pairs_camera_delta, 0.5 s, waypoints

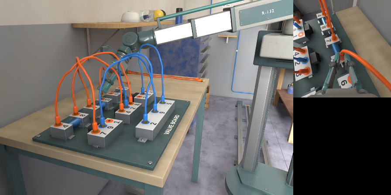R -172 -38 880, -47 85 -25, -74 -23 63, 12. Base. Camera 355, 0 -94 -34

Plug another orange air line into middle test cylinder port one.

position x=+0 y=+15 z=+5 rotation rx=+0.1 ry=+0.0 rz=+0.0 grip=-12
